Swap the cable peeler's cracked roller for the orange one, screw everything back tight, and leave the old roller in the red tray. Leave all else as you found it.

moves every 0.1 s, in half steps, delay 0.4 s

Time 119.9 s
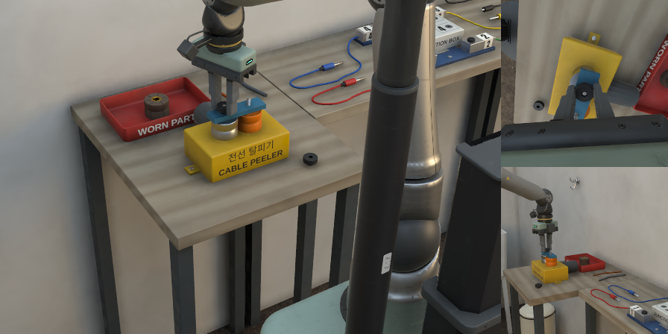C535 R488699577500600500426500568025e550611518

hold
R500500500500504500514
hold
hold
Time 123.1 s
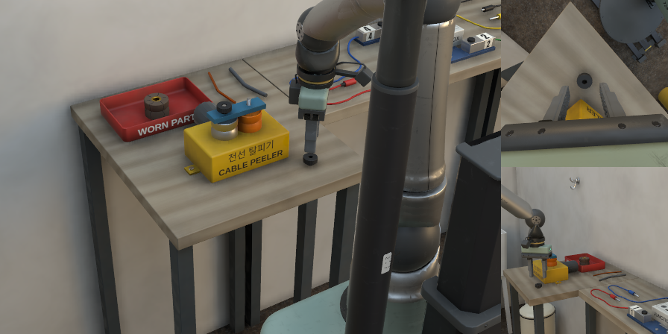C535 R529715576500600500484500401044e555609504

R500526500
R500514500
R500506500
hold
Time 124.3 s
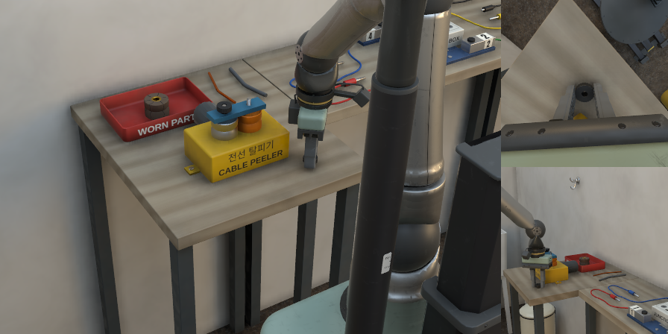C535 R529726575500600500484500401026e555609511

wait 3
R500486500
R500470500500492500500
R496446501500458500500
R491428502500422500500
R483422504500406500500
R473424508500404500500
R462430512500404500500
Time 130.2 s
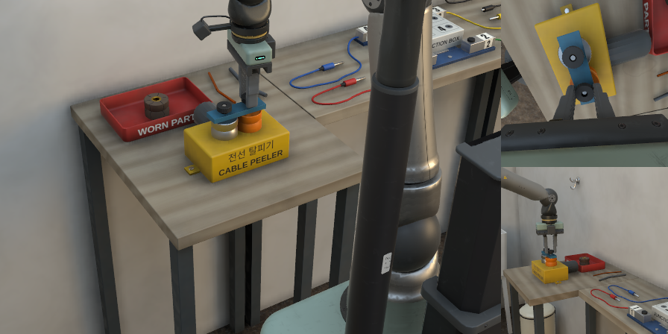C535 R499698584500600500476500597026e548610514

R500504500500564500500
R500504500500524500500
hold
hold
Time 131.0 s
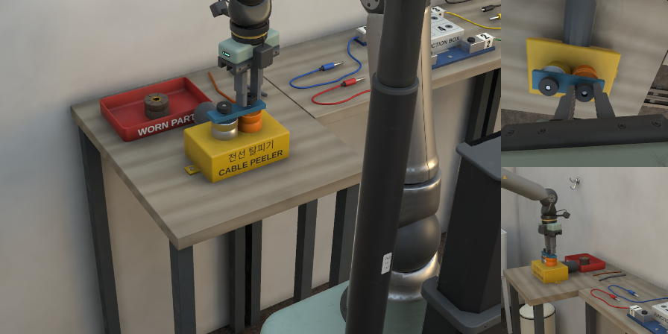C535 R499698584500600500570500571026e548610513

R500500500500492500500
R500500500500454500500
R500500500500412500500
R500500500500394500500
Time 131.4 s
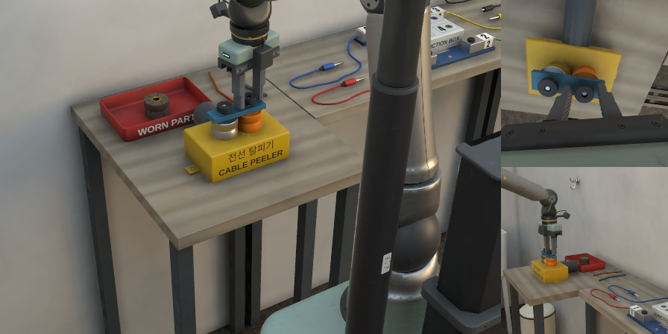C535 R499699584500600500570500571038e548610513

R500500500500392500500
R500500500500390500500
R500498500500390500500
R500498500500390500500
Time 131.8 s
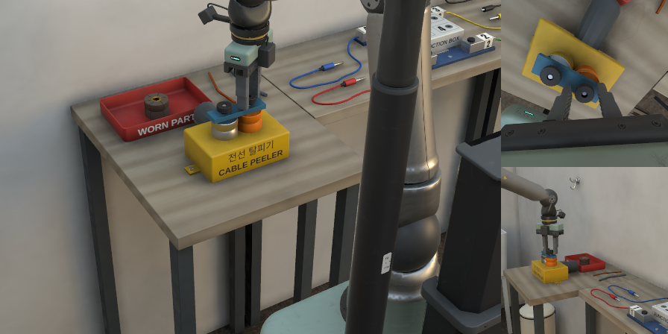C535 R499699584500600500532500595038e548610513

R500500500500390500500
R500500500500390500500
R500500500500392500500
R500500500500392500500
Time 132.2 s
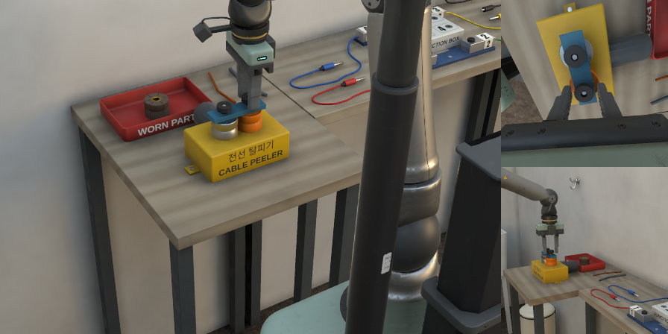C535 R499698584500600500451500587038e548610514

R500500500500390500500
R502500500500390500500
R500500500502390500500e509500504
R500500500502390500500
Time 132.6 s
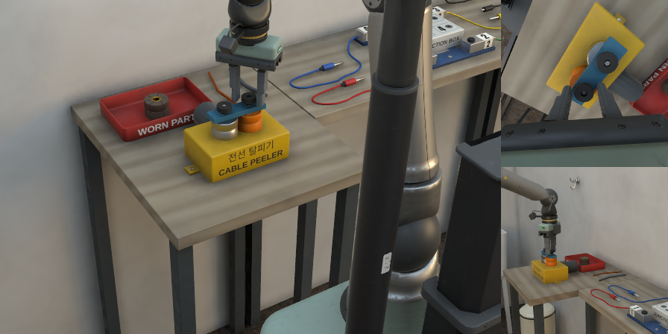C535 R499698584500600500403500522038e549610514

R502500500500392500500
R498500500500392500500
R500500500500390500500
R500500500500390500500
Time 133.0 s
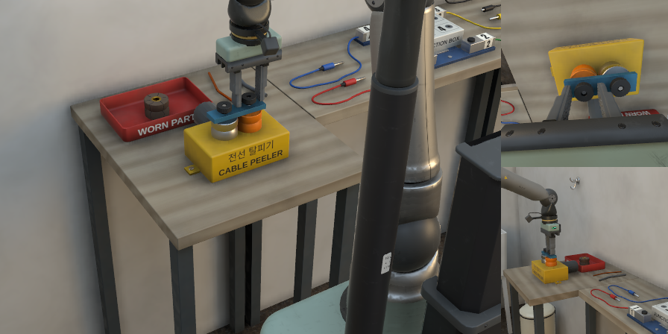C535 R499698584500600500418500442038e550610515

R500500500500390500500
R500498500500390500500
R500498500500390500500
R500500500502392500500
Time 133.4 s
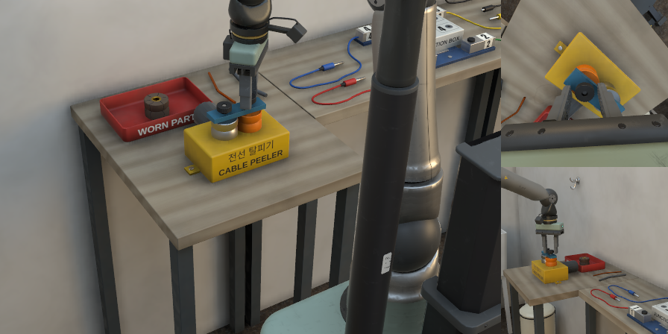C535 R499698584500600500488500401038e550610515

R500500500502392500500
R500500500500390500500
R500500500500390500500
R500500500500390500500
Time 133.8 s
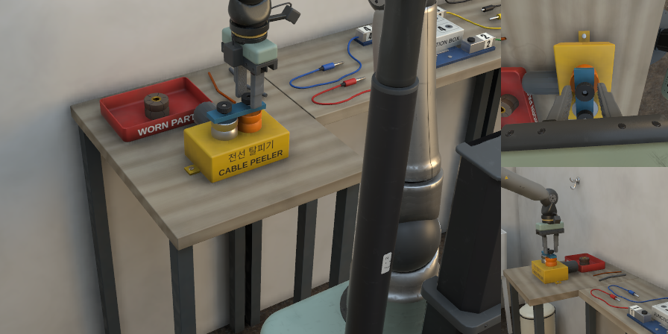C535 R499698584500600500566500425038e551611516

R500500500500398500500
R500500500500438500500
hold
R500500500500498500500
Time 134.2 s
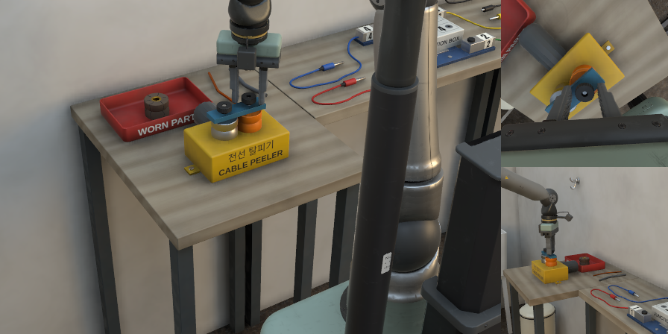C535 R499698584500600500600500499038e551611516

R500502500500500500462
R500500500
hold
hold
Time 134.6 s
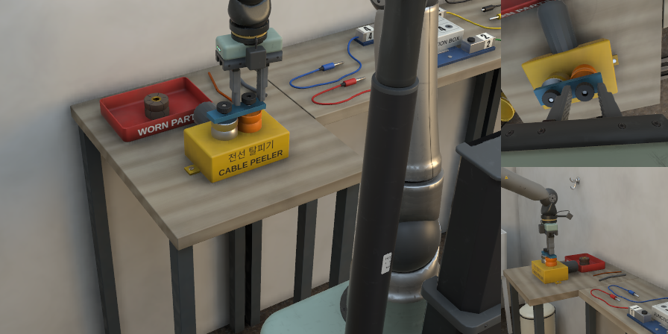C535 R499698584500600500593500536038e551611516

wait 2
R500500500500546500500
R500500500500592500500
R500500500500608500500
R500500500500610500500
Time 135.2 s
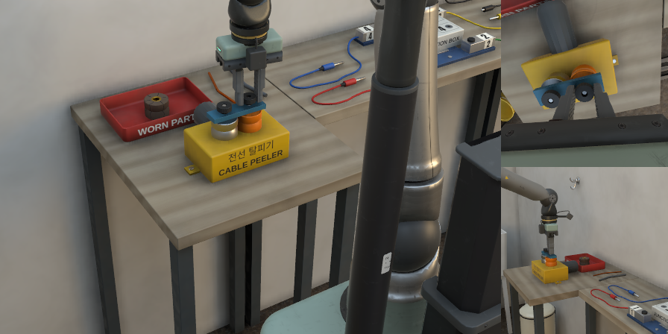C535 R499698584500600500593500536026e551611516

R500500500500610500500
R500500500500608500500
R500500500500608500500
R500500500500610500500
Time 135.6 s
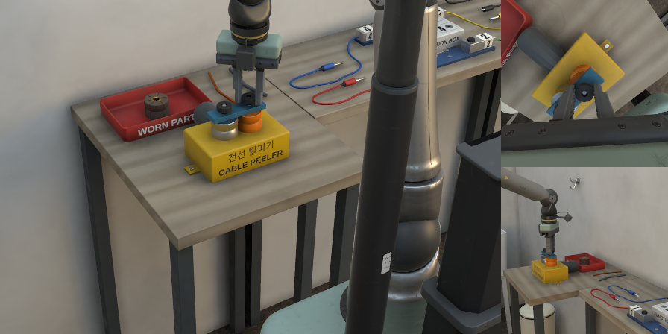C535 R499698584500600500596500471026e551611516

R500500500500610500500
R500500500500610500500
R500500500500610500500
R500500500500610500500
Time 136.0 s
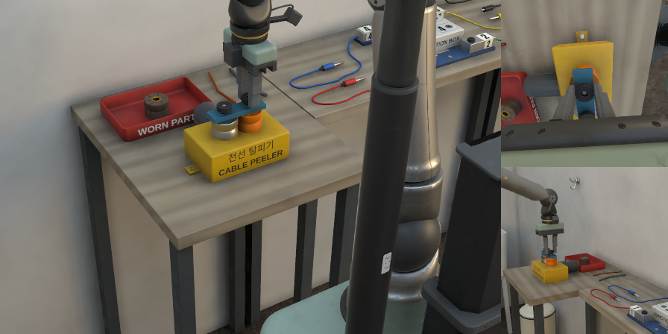C535 R499698584500600500543500410026e550610515

R500500500500608500500
R500500500500610500500
R500500502500610500500
R500500502500610500500
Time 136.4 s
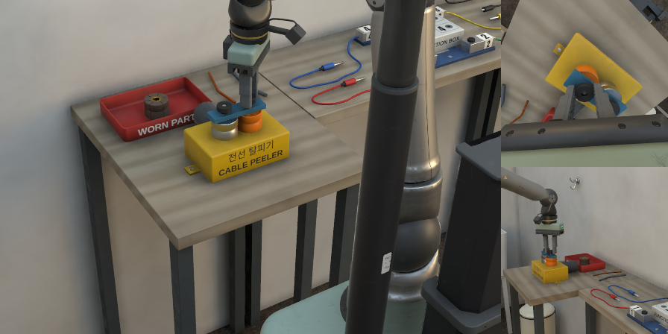C535 R499698584500600500462500408026e550610515

R500500502500610500500
R500500502500610500500
R500500502500608500500
R500500502500608500500
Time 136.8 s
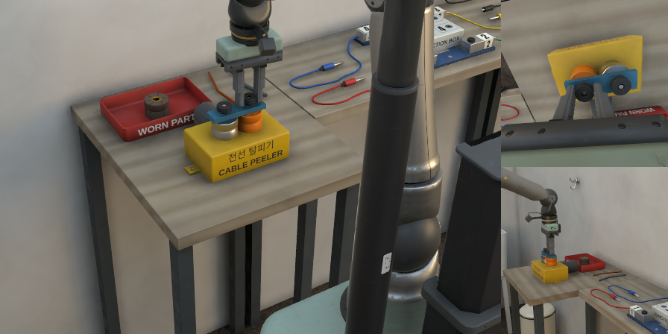C535 R499698584500600500406500467026e549610514

R500500502500610500500
R500500500500610500500
R500500500500610500500
R500500500500610500500
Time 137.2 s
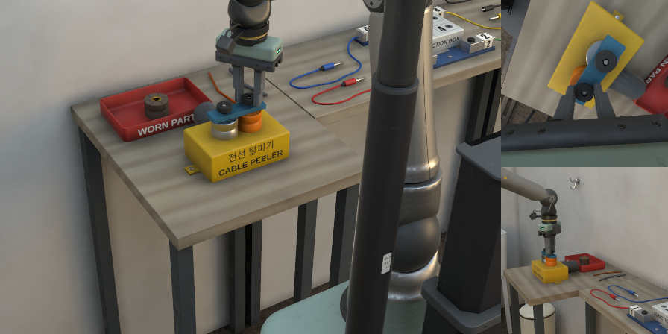C535 R499698584500600500412500547026e549610514

R500500500500610500500
R500500500500610500500
R500500500500610500500
R500500500500602500500
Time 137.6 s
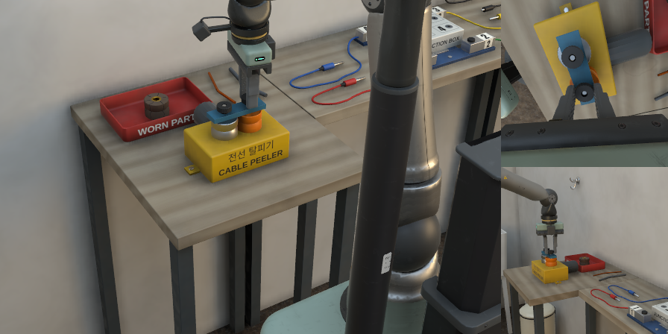C535 R499698584500600500477500597026e548610514

R500500500500562500500
R500500500500520500500
hold
hold
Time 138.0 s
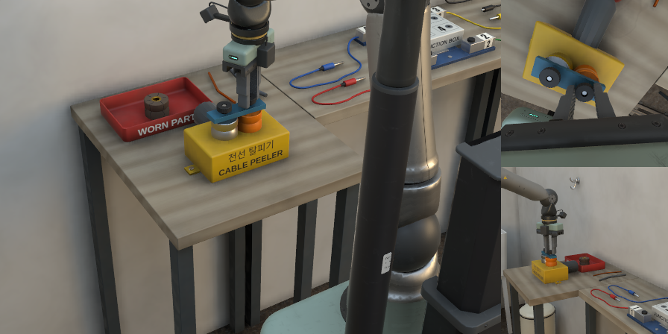C535 R499698584500600500556500583026e548610514

R500500500500500500511
hold
hold
hold
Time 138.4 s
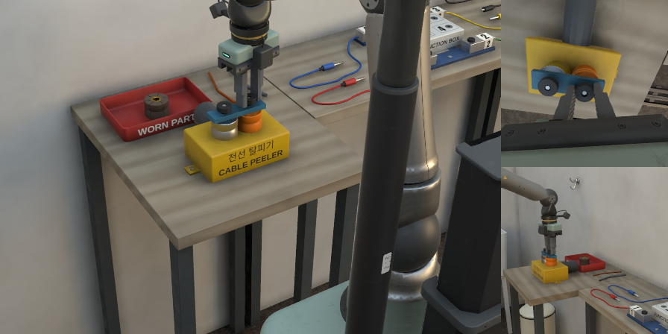C535 R499698584500600500570500571026e548610513

R500500500500476500500
R500500500500432500500
R500500500500404500500
R500500500500396500500
R500500500500394500500
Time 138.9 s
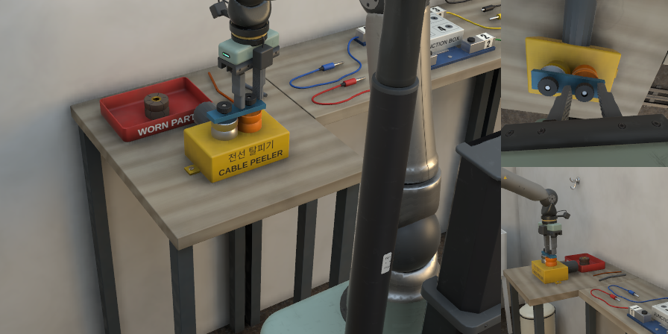C535 R499698584500600500570500571037e548610513

R500500500500392500500
R500500500500392500500
R500500500500394500500
R500500500500394500500
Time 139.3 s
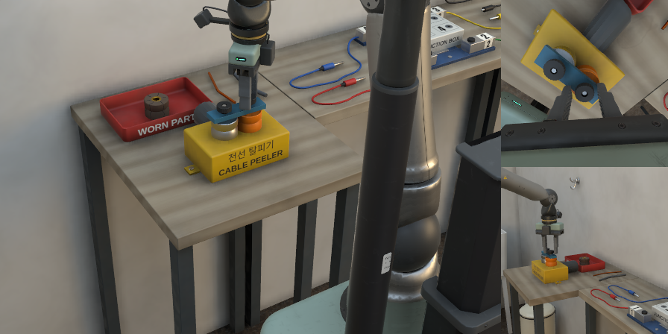C535 R499698584500600500504500600037e548610514

R500500500500394500500
R502498500500394500500
R500498500500394500500
R498500500500394500500e506502508
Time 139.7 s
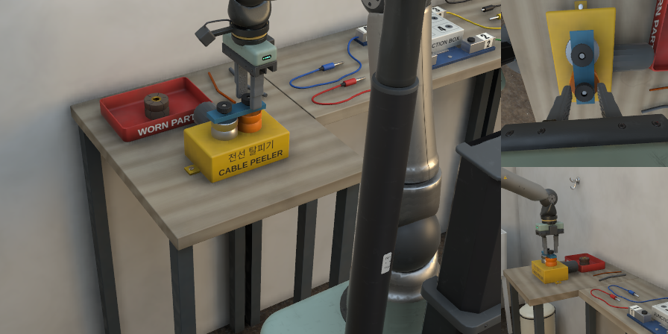C535 R499698584500600500437500578037e548610514

R500502502500394500500
R502500500500394500500
R499500498500392500500
R500500500500392500500
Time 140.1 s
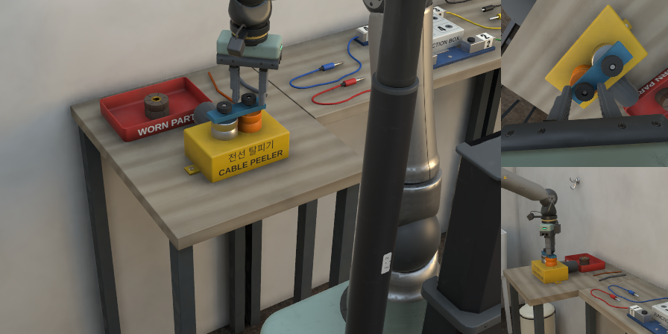C535 R499698584500600500400500508037e549610514

R500500502500394500500
R500500500500394498500
R500500500500394498500
R500500500500394500500
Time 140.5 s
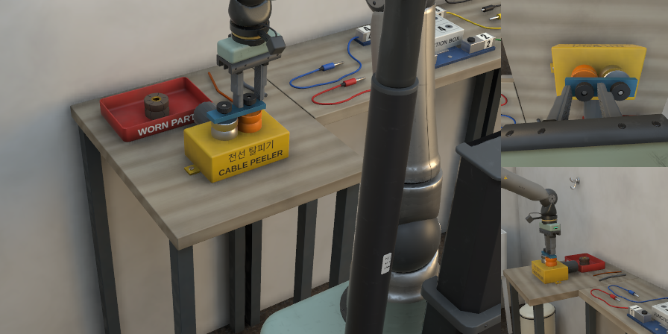C535 R499698584500600500426500433037e550611515

R500500500500394500500
R500500500500394500500
R500500500500394500500
R500500500500394500500
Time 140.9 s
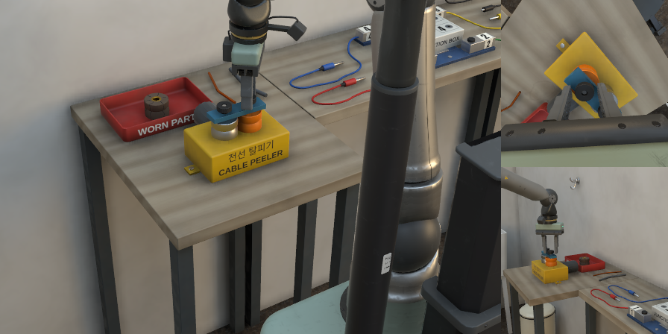C535 R499698584500600500498500400037e550611515

R500500500500394500500
R500500500500392500500
R500500500500392500500
R500500500500418500500
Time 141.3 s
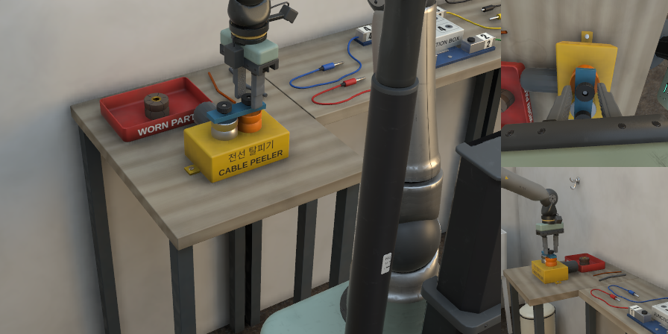C535 R499698584500600500571500430037e550611515

R500500500500462500500
hold
hold
R500500500500500502462
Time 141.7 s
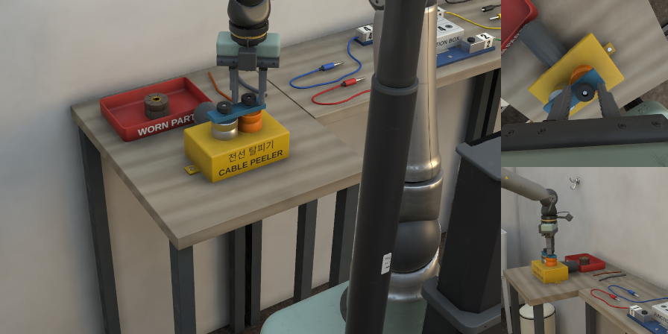C535 R499698584500600500600500504037e551611516

hold
R500500500500500500500
R500500500
hold
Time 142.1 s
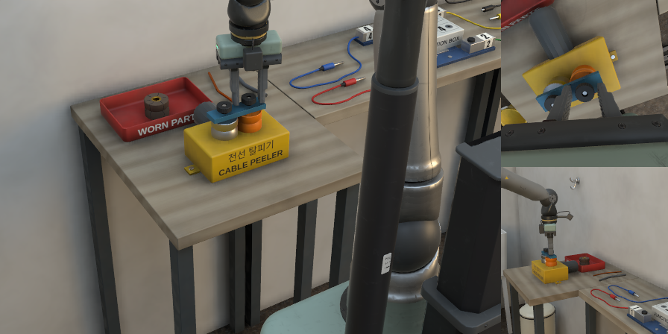C535 R499698584500600500598500521037e551611516

hold
R500500500500546500500
R500500500500592500500
R500500500500606500500
R500500500500606500500
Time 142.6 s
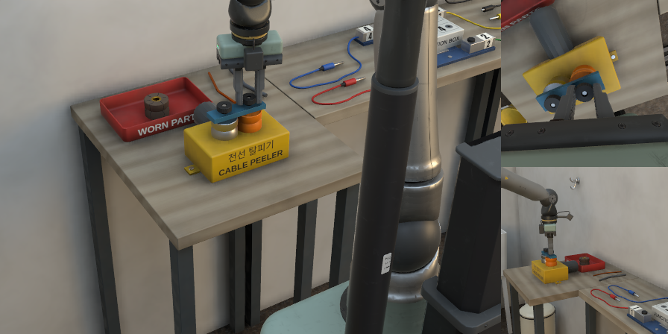C535 R499698584500600500598500521025e551611516

R500500500500606500500
R500500500500606500500
R498500500500606500500
R498500500500606500500
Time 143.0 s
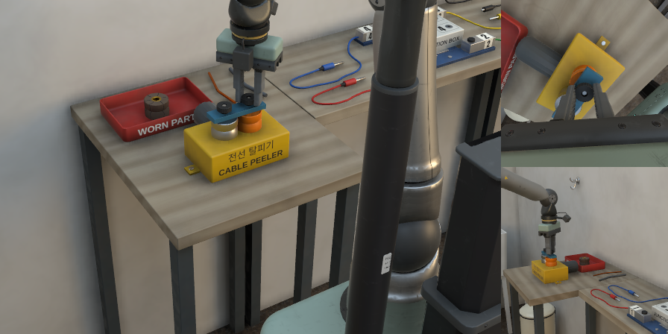C535 R499698584500600500591500458025e551611515

R498500500500608500500
R498500500500608500500
R498500501500606500500
R498500501500606500500
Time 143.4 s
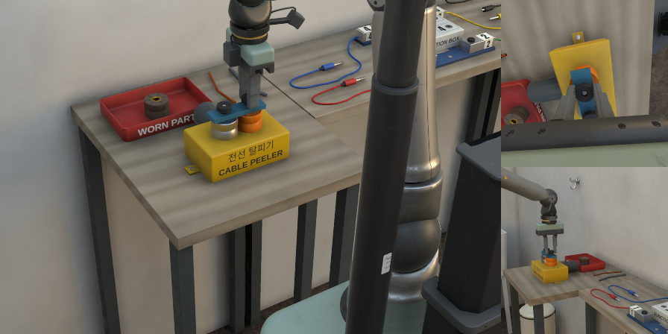C535 R499698584500600500532500405025e550611515

R500500502500608500500
R500500502500608500500
R500500502500606500500
R500500502500606500500
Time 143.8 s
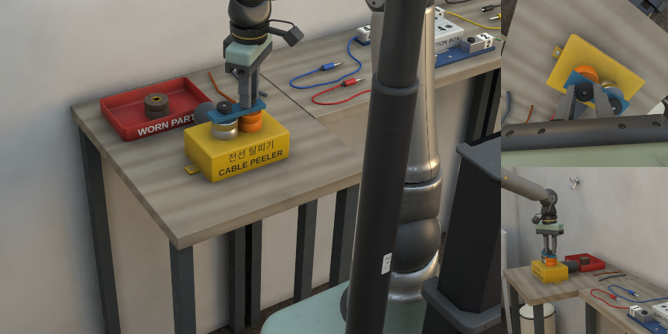C535 R499698584500600500453500412025e550611515

R500500502500608500500
R500500502500608500500
R500500502500608500500
R500500502500606500500
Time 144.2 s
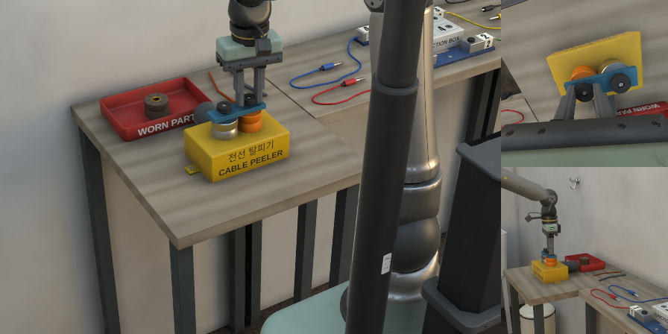C535 R499698584500600500403500474025e549611514

R500500502500606500500
R500500502500606500500
R500500502500606500500
R500500502500608500500
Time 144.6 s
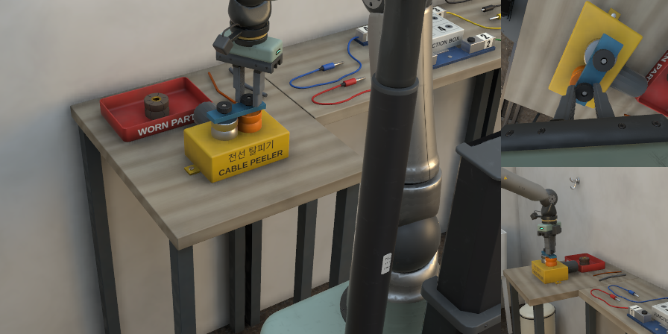C535 R499699584500600500421500561025e549611514

R500500500500608500500
R500500500500606500500
R500500500500606500500
R500500500500600500500
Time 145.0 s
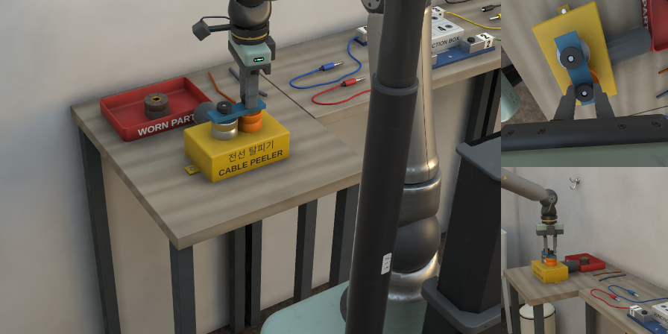C535 R499699584500600500480500598025e548611514

R500500500500562500500
hold
hold
R500500500500500500500
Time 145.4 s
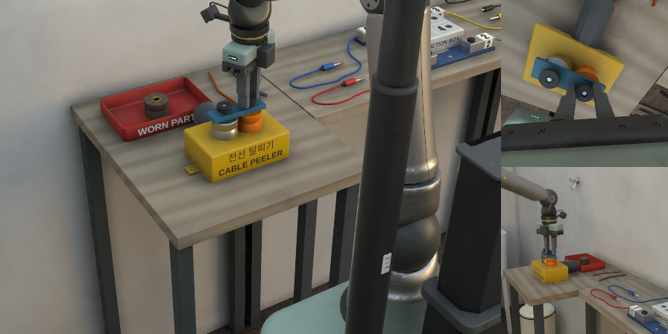C535 R499699584500600500557500582025e548611513

R500500500500500500513
hold
hold
hold
R500500500500494500500
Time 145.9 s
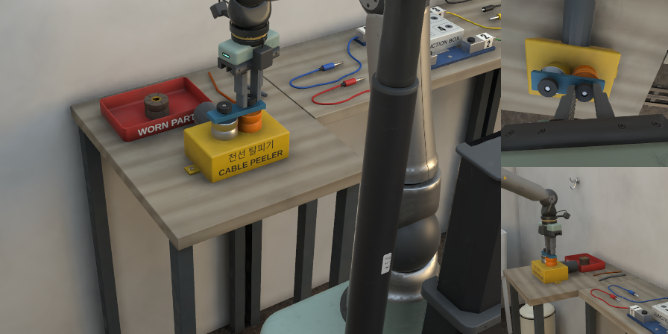C535 R499699584500600500571500570025e548611513

R500500500500456500500
R500500500500416500500
R500500500500400500500
R500500500500396500500
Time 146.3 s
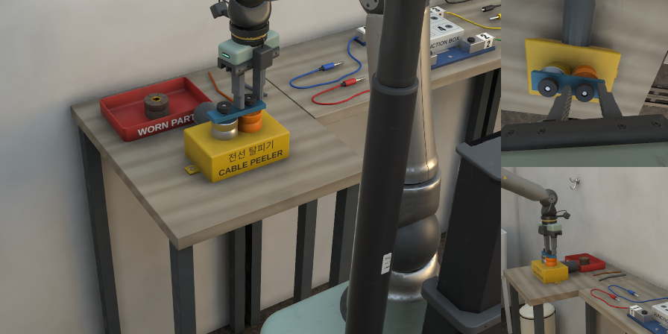C535 R499699584500600500571500570038e548611513

R500500500500396500500
R500500500500396500500
R500500500500396500500
R500500500500396500500
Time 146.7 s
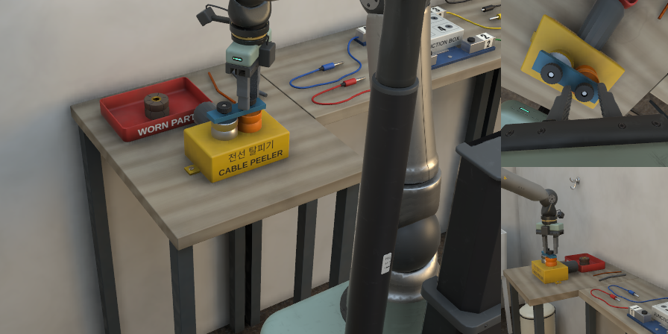C535 R499699584500600500526500596038e548611513

R500500500500396500500e507500506
R500500500500396500500
R502500500500396500500
R500500500500396500500
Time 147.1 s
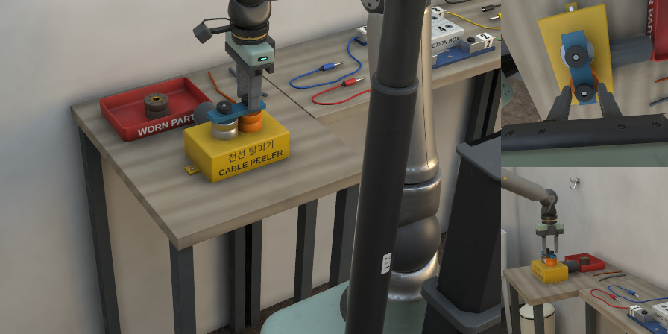C535 R499699584500600500449500586038e548611514

R500500500500396500500
R500500500500396500500
R500500500500396500500
R500500500500396500500
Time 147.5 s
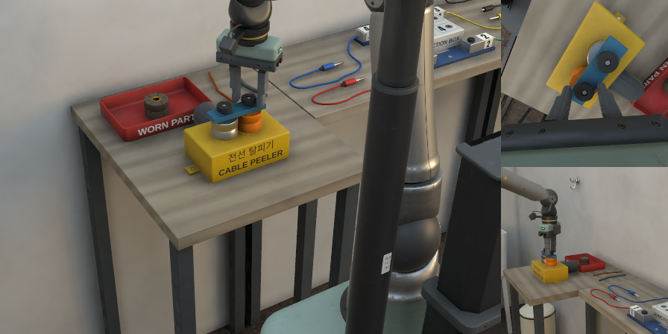C535 R499699584500600500403500524038e549611514

R500500500500396500500
R500500500500396500500
R500500500502396500500
R500500500502396500500
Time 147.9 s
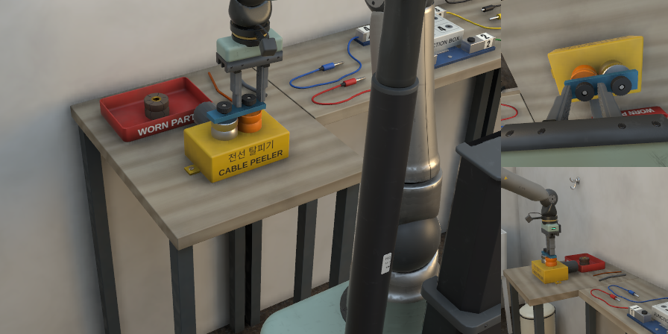C535 R499699584500600500415500447038e550611515

R500500500500396500500
R500500500500396500500
R500500500500396500500
R500500500500396500500
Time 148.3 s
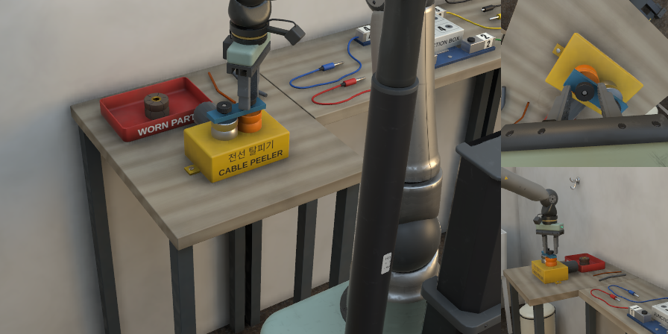C535 R499699584500600500478500402038e550611515

R500500500500396500500
R500500500502396500500
R500500500502396500500
R500500500500404500500
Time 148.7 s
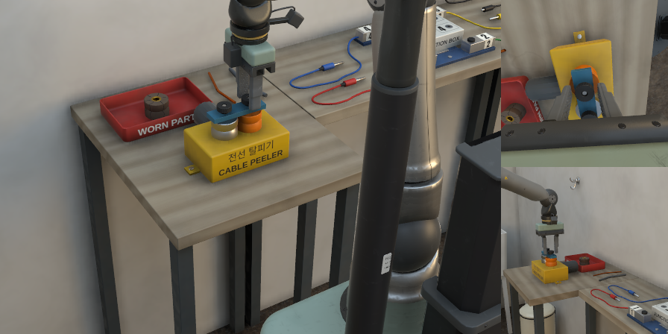C535 R499699584500600500555500416038e550611515

R500500500500440500500
R500500500500480500500
hold
R500500500500500500462
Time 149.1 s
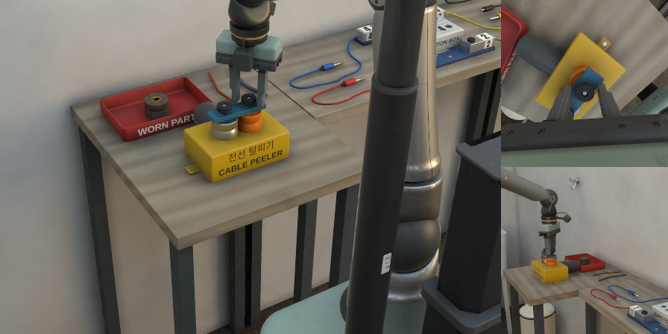C535 R499699584500600500598500480038e551611515

hold
hold
hold
hold
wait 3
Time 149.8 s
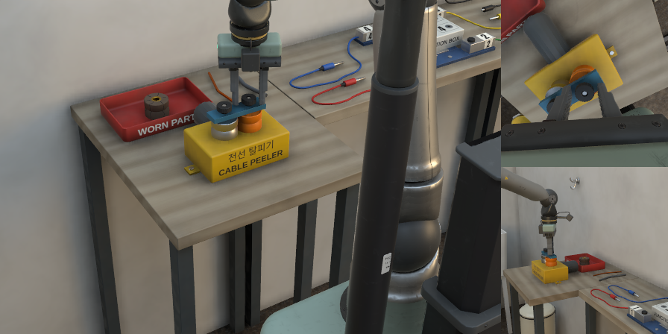C535 R499699584500600500600500507038e551611516

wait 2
R500500500500544500500
R500500500500588500500
R500500500500602500500
R500500500500602500500
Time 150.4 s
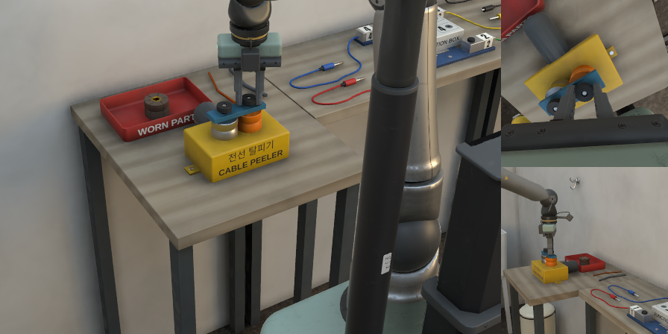C535 R499699584500600500600500507025e551611516

R500500500500604500500
R500500500500604500500
R500500500500604500500
R500500500500604500500
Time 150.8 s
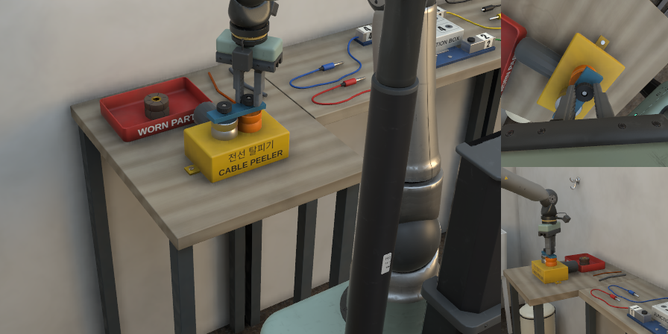C535 R499699584500600500590500456025e550611515

R500500500500602500500
R500500500500604500500
R500500500500604500500
R500500500500604500500
